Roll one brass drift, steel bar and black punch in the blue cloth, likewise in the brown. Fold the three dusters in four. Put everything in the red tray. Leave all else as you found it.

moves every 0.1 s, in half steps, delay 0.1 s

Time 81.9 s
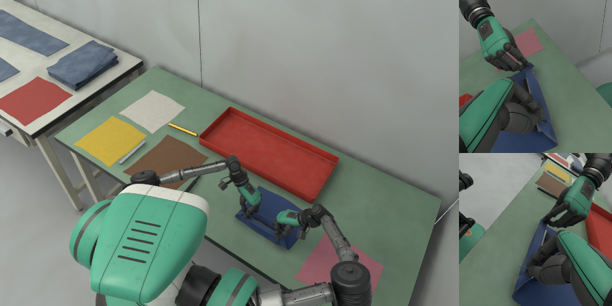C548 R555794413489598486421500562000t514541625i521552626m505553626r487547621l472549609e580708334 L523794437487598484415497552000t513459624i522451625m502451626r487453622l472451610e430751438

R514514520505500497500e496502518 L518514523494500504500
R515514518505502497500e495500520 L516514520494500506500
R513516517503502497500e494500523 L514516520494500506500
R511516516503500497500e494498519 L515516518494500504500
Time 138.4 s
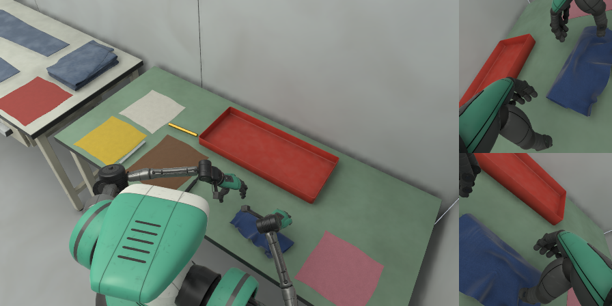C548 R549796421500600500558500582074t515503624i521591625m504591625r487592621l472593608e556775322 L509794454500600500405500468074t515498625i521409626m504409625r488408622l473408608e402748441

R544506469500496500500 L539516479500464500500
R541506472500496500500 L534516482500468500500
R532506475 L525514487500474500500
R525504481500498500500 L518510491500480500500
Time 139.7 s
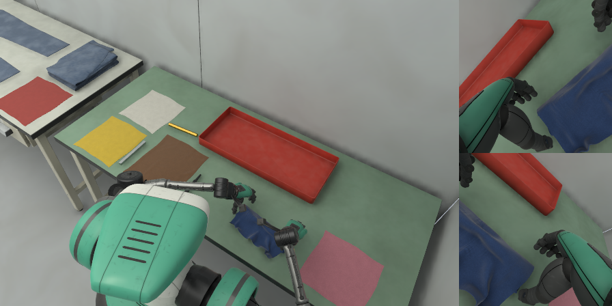C548 R561799412500600500554500584078t515500624i521594625m503593625r487594622l472595607e561768308 L520799449500600500422500437078t515500625i521407626m504407625r488406622l472405607e415754439

R493512496500510500500l500501500 L504516499500492500500
R495514496500510500500 L502518501500492500500
R497516497500510500500 L503518499
R498518499500510500500 L501518498500498500500
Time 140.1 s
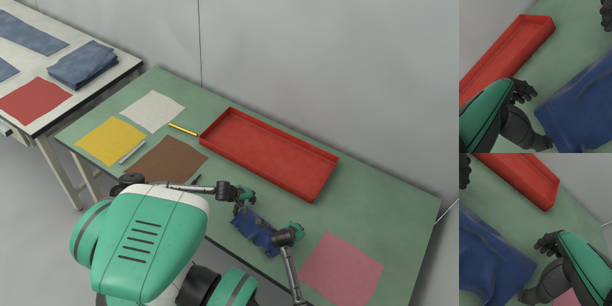C548 R560801411500600500560500580079t515500624i521594625m503594625r487594622l472595607e560770308 L521802449500600500425500433078t515500625i521407626m504407625r488406622l472405607e417756438

R498522499 L500518500
R498526499 L500520500500498500500
R500526500 L500518500
R500522500 L500516500
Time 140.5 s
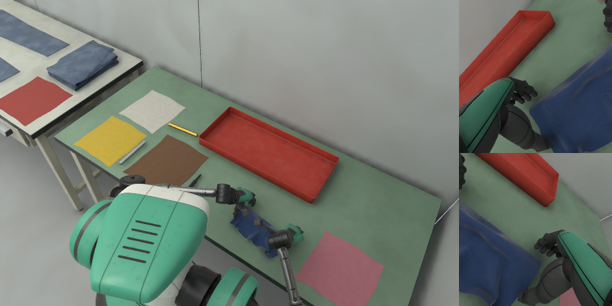C548 R560805411500600500563500578079t515500624i521594625m503594625r487594622l472595607e558772308 L521806449500600500426500432078t515500625i521407626m504407625r488406622l472405607e417758437

R500514500500502500500 L500510500
hold
hold
Rt500502500i500499500m501499500r500499500l500499500 Lt500501500l500501500
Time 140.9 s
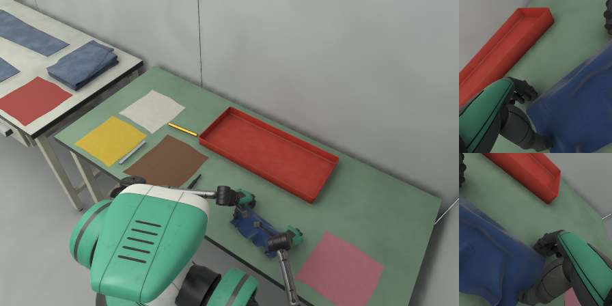C548 R560809411500600500564500577079t515500624i521594625m503594625r487594622l472595607e557772308 L521809449500600500427500432078t515500625i521407626m504407625r488406622l472405607e417758436

Rt500506500i500495500m501495500r500495500l500495502 Lt500497500i500504500m500505500r500505500l501504502
Rt500506500i500494500m500495500l500494502 Ll500502501
Rt500506500i500495500m500495500r500495500l500494501 Li500504500m500505500r500505500l500506501
Rt500506500i500494500m500495500r500495500 Lt500497500i500504500m500505500r500505500l500507501
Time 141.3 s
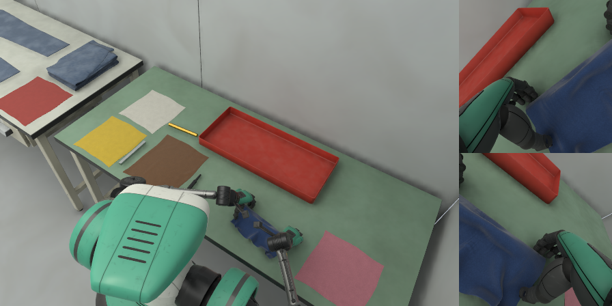C548 R560809411500600500564500577069t515505624i521589625m504589625r487590621l472589609e557772308 L521809449500600500426500432072t515498625i521410626m504411625r488410622l472408608e417758436

Rt500506500i500495500m500495500r500495500l500496500 Lt500497500i500504500m500505500r500505500l500506500
Rt500505500i500495500m500495500r500495500l500496500 Lt500497500i500504500m500505500r500505500l500506500
Rt500505500i500495500m500495500r500495500l500496500 Lt500497500i500504500m500505500r500505500l500506500
Rt500504500i500495500m500495500r500495500l500496500 Lt500497500i500504500m500505500r500505500l500506500
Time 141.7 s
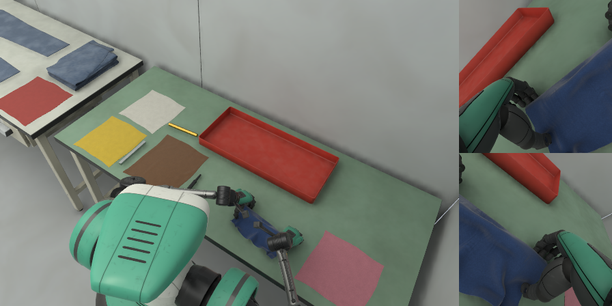C548 R560809411500600500564500577056t515511624i521583625m504583625r487583621l473582610e557772308 L521808449500600500426500432063t515494625i521415626m504417625r488417622l472418609e417758436

Rt500504500i500495500m500495500r500495500l500497500 Lt500497500i500504500m500505500r500505500l500506500
Rt500504500i500495500m500495500r500495500l500496500 Lt500496500i500505500m500505500r500505500l500506500
Rt500504500i500495500m500495500r500495500 Lt500496500i500505500m500505500r500505500l500506500
Rt500504500i500495500m500495500r500495500l500496500 Lt500496500i500505500m500505500r500505500l500505500
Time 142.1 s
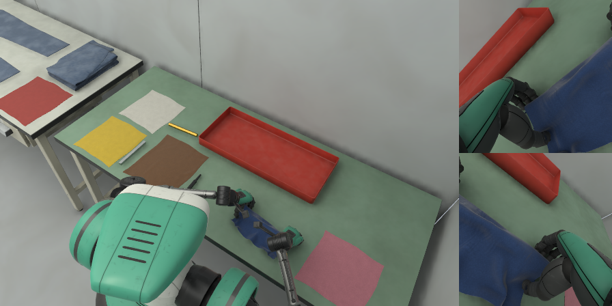C548 R560809411500600500564500577045t515516624i521576625m504577625r487577622l472577610e557772308 L521808449500600500427500432053t515490625i521421626m504424625r488423622l472426609e417758436

Rt500504500i500495500m500495500r500495500l500496500 Lt500495500i500506500m500505500r500505500l500505500
Rt500504500i500495500m500495500r500495500l500496500 Lt500495500i500506500m500505500r500505500l500505500
Rt500504500i500495500m500495500r500495500l500496500 Lt500495500i500506500m500505500r500505500l500505500
Rt500504500i500495500m500495500r500495500l500496500 Lt500494500i500506500m500505500r500505500l500505500
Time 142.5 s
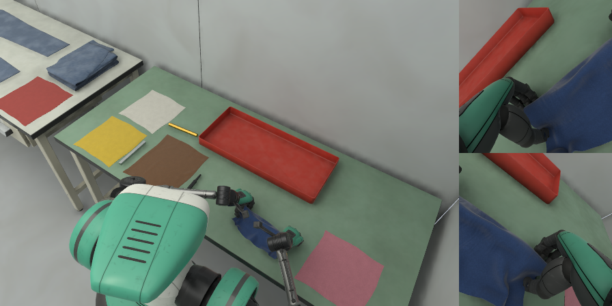C548 R560809411500600500564500577034t515521624i521570625m504570625r487571622l472573610e557772308 L521808449500600500427500432041t515485625i521428626m504430625r488429622l472433609e417758436

Rt500504500i500495500m500495500r500495500l500495500 Lt500494500i500506500m500505500r500505500l500505500
Rt500504500i500495500m500495500r500495500l500495500 Lt500494500i500506500m500505500r500505500l501505500
Rt500504500i500495500m500495500r500495500l500494500 Lt500493500i500507500m500505500r500505500l501505500
Rt500504500i500495500m500495500r500495500l500494500 Lt500493500i500507500m500506500r500505500l500505500
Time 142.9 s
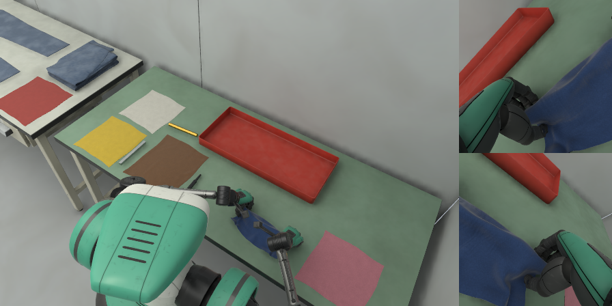C548 R560809411500600500564500577023t515525624i521564625m504564625r487564622l472567610e557772308 L521808449500600500427500432027t515478625i521435626m504437626r488436622l472439609e417758436

Rt500504500i500495500m500495500r500495500l500494500 Lt500493500i500507500m500506500r500505500l500505500
Rt500505500i500495500m500495500r500495500l500494500 Lt500493499i500508499m500506499r500505500l500505500
Rt500505500i500494500m500495500r500495500l501494500 Lt500493500i500508499m500506500r500505500l500505500
Rt500505500i500494500m500495500r500495500l501494500 Lt500493500i500508499m500505500r500506500l500505500
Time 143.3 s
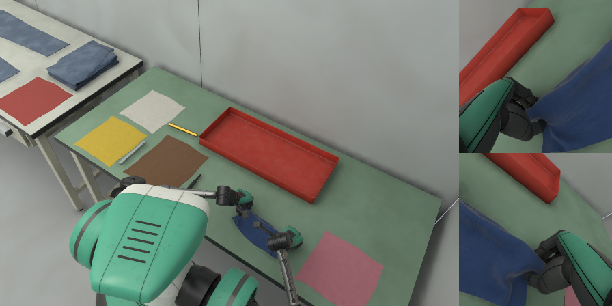C548 R560809411500600500564500577012t515530624i521558626m504558626r487558622l472559610e557772308 L521808449500600500427500432012t515470625i521442626m504444625r488442622l472445609e417758436

Rt500505500i500493500m500494500r500495500l500494500 Lt500494500i500508499m500505500r500506500l500505500
Rt500506500i500492499m500494500r500495500l500494499 Lt500492499i500508498m500506499r500506500
Rt500506500i500491498m500494500r500494500l500495499 Lt500494499i499505499m500504500r500506500
Rt500508499m500494499r500495500 Lt502479493i498513495m501505497
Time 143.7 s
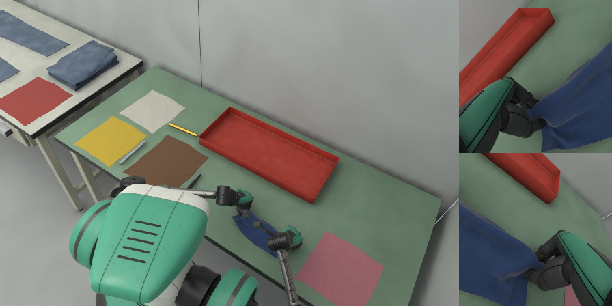C548 R560809411500600500564500577004t515533625i521553627m504552626r487551622l472551609e557772308 L521808449500600500427500432005t515468626i522446627m504450626r488450622l472451609e417758436

Rt501514496i499490497m500496498 Lt504465485i497521491m501508495
Rt502529489i498482493m501492495 Lt506457478i497526488m501511494
Rt505541479i497475488m501488492 Lt505458478m501511494
Rt506543477i498474487m501487492
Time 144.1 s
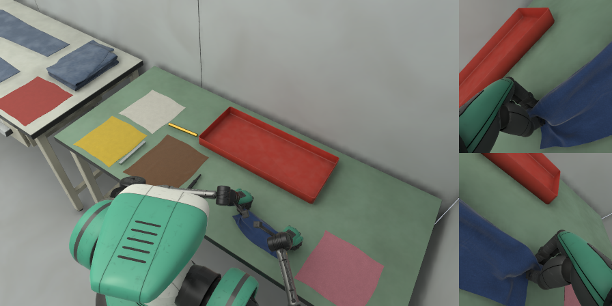C548 R560808411500600500564500577002t514534626i518551626m505551626r487547622l472549609e557772308 L521808449500600500427500432001t516465625i523447627m505450626r488453622l472451609e417758436

Lm499512494
Lt504459478
Ri497475487m503487493 Li496526487
hold
hold
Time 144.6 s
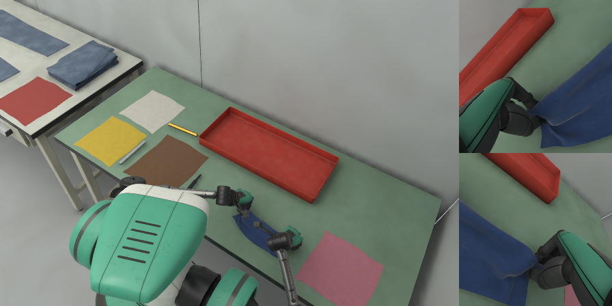C548 R560808411500600500564500577000t516536625i522552626m502550626r487547622l472549609e557772308 L521808449500600500427500432001t517465625i522447627m508450626r488453622l472451609e417758436

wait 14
R502500501 L500498500
R502496501 L500496500
R501490503 L500490500
R501486503 L502486501
R501484503 L502484501
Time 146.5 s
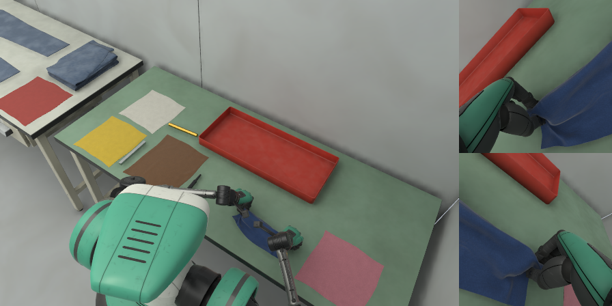C548 R560808411500600500564500577000t516536625i521553626m502550626r487547622l472549609e557772308 L521808449500600500427500432001t517464625i522446627m508450626r488453622l472451609e417758436

R499484502 L502484501
R499482502 L500482500
R501482503 L500482500
R502484501 L502482501
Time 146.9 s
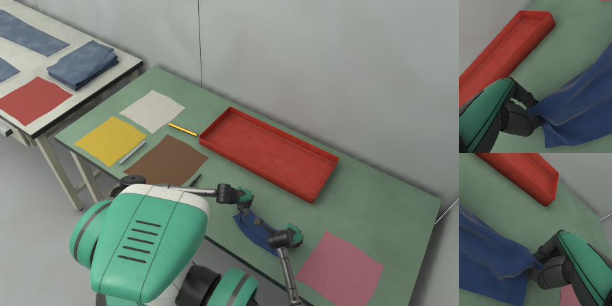C548 R560805411500600500564500577000t516536625i521553626m502550626r487547622l472549609e558772309 L521805449500600500427499432001t517464625i522446627m508450626r488453622l472451609e417757437

R502484501 L501482503
R500482500 L500482500
R499480502 L498480499e500488506
R499484502 L498484499
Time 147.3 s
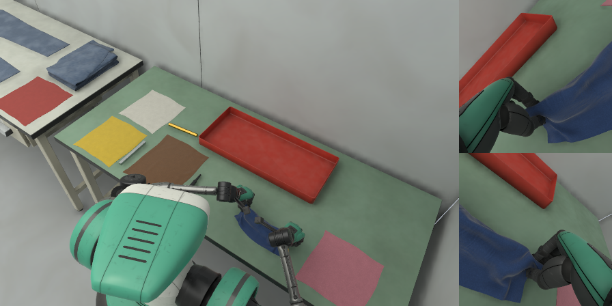C548 R560802412500600500564500577000t516536625i521553626m502549626r487547622l472549609e558772310 L522802449500600500427500432001t517464625i522446627m508450626r488453622l472451609e418756437

R500486500 L500486500
L500492500
hold
hold
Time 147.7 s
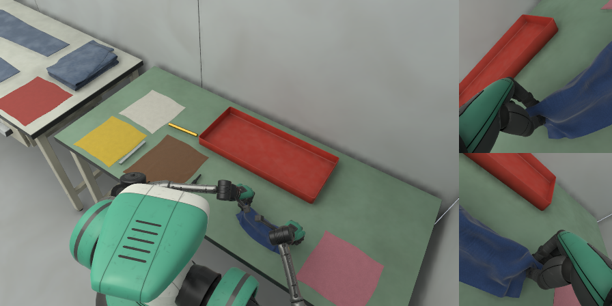C548 R560800412500600500564500577000t516536625i521553626m502549626r487547622l472549609e559771311 L522800449500600500427500432001t517464625i522446627m508450626r488453622l472451609e418755438

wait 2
R501494503500498500500 L499494502
R506490508500496500500 L503490505500498500500
R510486514500496500500 L504488508500494500500
R511486516500494500500 L505486510500494500500
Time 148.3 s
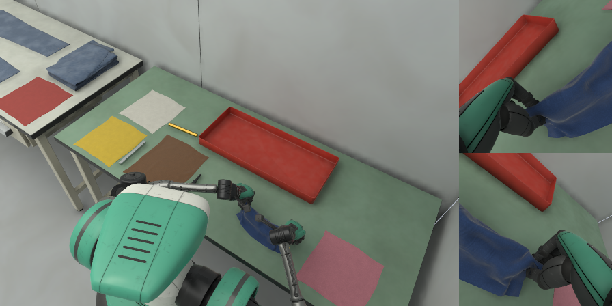C548 R561800413500600500563500578000t516536625i521553626m502549626r487547622l472549609e559771311 L522799450500600500427500432001t517464625i522446627m508450626r488453622l472451609e418755438

R513488517500494500500 L505486510500494500500
R513486519500494500500 L505486510500494500500
R513488519500494500500 L505490510500494500500
R513488519502492501500 L505490510501492498500
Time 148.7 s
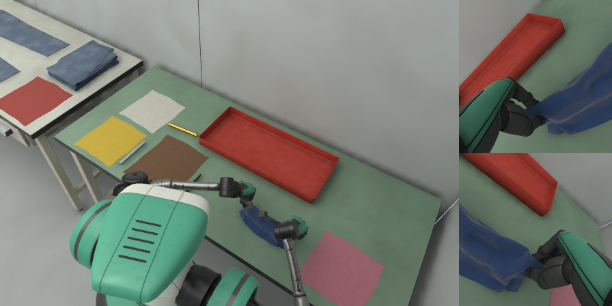C548 R563798417500600499560500580000t516536625i521553626m502549626r487547622l472549609e560771315 L523797452500600500430500428001t517464625i522446627m508450626r488453622l472451609e420754438

R514490520502492501500 L503490510501492498500
R515490518500494500500 L504490508500494500500
R512494515500494500500 L504492508500496500500
R509494511 L503494505500496500500
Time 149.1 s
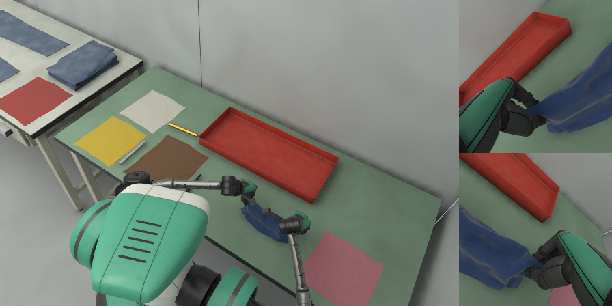C548 R566796421500600500555501583000t516536625i521553626m502549626r487547622l472549609e561770318 L524796454500600500434500425001t517464625i522446627m508450626r488453622l472451609e422754438

hold
hold
hold
R500496500
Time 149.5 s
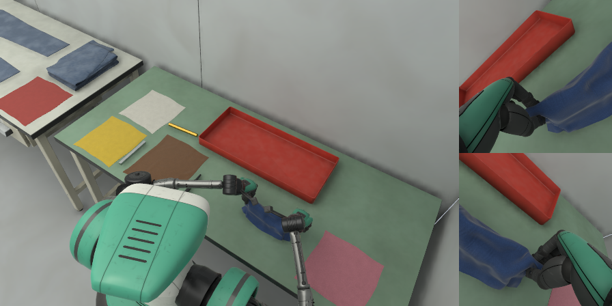C548 R567796423500600500554500584000t516536625i521553626m502549626r487547622l472549609e561770319 L525796455500600500435500424001t517464625i522446627m508450626r488453622l472451609e423754438

R500496500
hold
hold
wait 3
R503492503503500499500 L501494503503500499500
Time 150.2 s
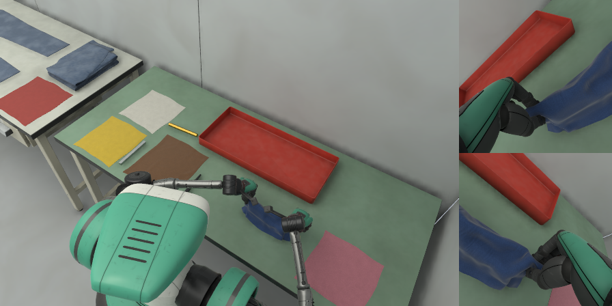C548 R567796423500600500554500584000t516536625i521553626m502549626r487547622l472549609e561770320 L525796454500600500435500424001t517464625i522446627m508450626r488453622l472451609e423754438

R506488508503498497500 L506490508503500497500
R510484514506498496500 L508484513506500496500
R513484519508498494500 L511482518509498492500
R514484520513500494500 L511484518511498491500
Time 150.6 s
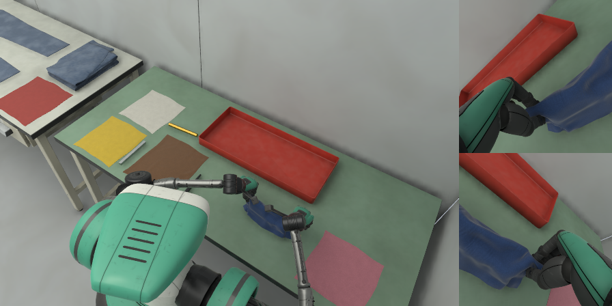C548 R569794425502600503553497585000t516536625i521553626m502549626r487547622l472549609e561770320 L526794457502600503435504424001t517464625i522446627m508450626r488453622l472451609e423753438

R513484519513500492500 L511486518512498489500
R512486515516498491500 L508488513512500489500
R507490511516498491500e503498486 L505490510512498489500
R503496503516498491500 L501494504515498488500
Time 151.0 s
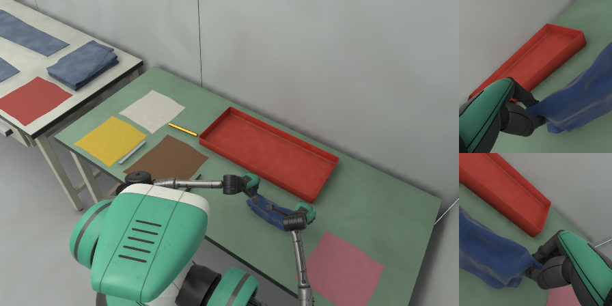C548 R572792429508599512552485584000t516536625i521553626m502549626r487547622l472549609e561770320 L529792461509599511437514424001t517464625i522446627m508450626r488453622l472451609e423754438

R500498500518500489500 L498498499517498487500e482508498
R498504493521500488500 L496504494518500483500
R493508489522500486500 L493510489518500483500
R489512484514500490500 L489514484512500489500
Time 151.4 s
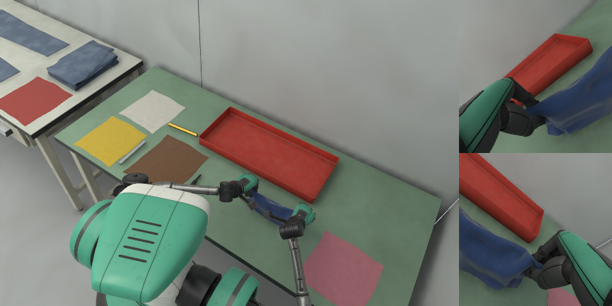C548 R573793430515596525550471582000t516536625i521553626m502550626r487547622l472549609e560770315 L529793461519596523439530426001t517464625i522446627m508450626r488453622l472451609e420756437

R486512480 L486512480
R484512478 L482512477
R481514475 L480514477
R482512473 L481512475
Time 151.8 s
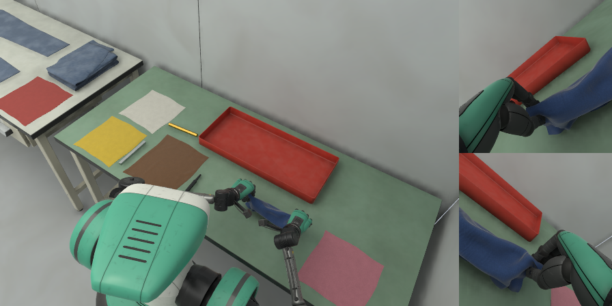C548 R570796426518594529549466580000t516536625i521553626m502550626r487547622l472549609e558772309 L526796457522594526440534427001t517464625i522446627m508450626r488453622l472451609e416759436

R483510475499500502500 L482510477499500502500
R484510478 L483510475e489502501
R484510478497500503500 L484508478497500501500e489500501
R486508480 L486506480497500501500
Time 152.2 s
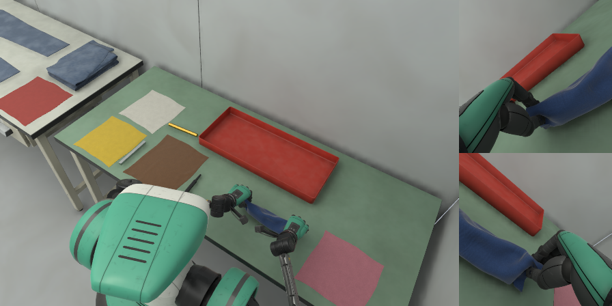C548 R566799421517594528549467580000t516536625i521553626m502550626r487547622l472549609e556772304 L523799452521594526440533427001t517464625i522446627m508450626r488453622l472451609e413761435

R489504484497500501500 L487504483497500503500
R490504486 L490504486
R493500489 L493502489
hold
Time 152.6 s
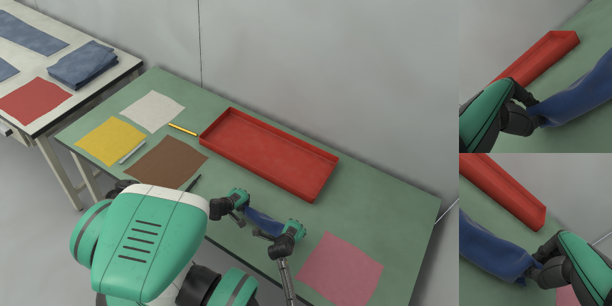C548 R564801418516595527550469581000t516536625i521553626m502550626r487547622l472549609e556772301 L521800449520595524440531427001t517464625i522446627m508450626r488453622l472451609e412761434

L496498499
hold
hold
hold
